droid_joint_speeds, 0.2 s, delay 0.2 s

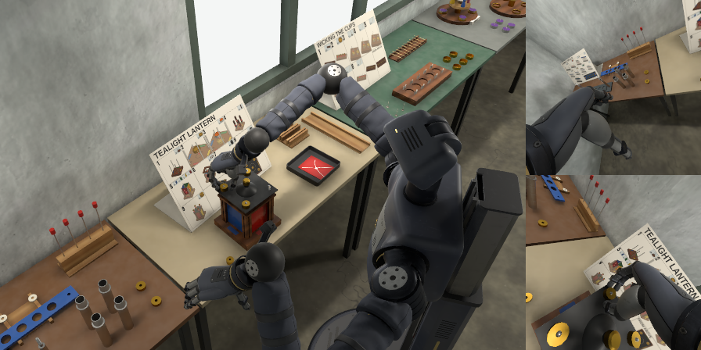R joints 115 35 -116 102 72 -61 73, 597 -134 188, -1 -1 -100, 100 2 -1, 27, tips 15 26 124, 24 68 126, 6 68 125, -10 40 64, -22 39 56. L joints 67 64 -18 119 76 -113 38, 442 343 348, 0 0 -100, -100 0 0, 96, tips 15 12 123, 21 -106 124, 4 -106 125, -13 -107 122, -28 -104 102. Torso joints 605. Base. Camera 205 870 1287, 18 -69 -70, -97 -26 0

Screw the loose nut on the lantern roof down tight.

[-0.33, 0.19, 0.38, -0.39, 1.23, 0.23, -2.55, 0.72, 0.000, 0.000, 0.000, 0.000, 0.000, 0.000, 0.000, 0.000, 0.000, 0.000, 0.000, 0.000, 0.000, 0.000, 0.005, 0.01, -0.01, 0.00, 0.00, 0.00, -0.01, 0.00, 0.00, 0.000, 0.000, 0.000, 0.000, 0.000, 0.000, 0.000, 0.000, 0.000, 0.000, 0.000, 0.000, 0.000, 0.000, 0.000, -0.001, 0.000, 0.000, 0.00]
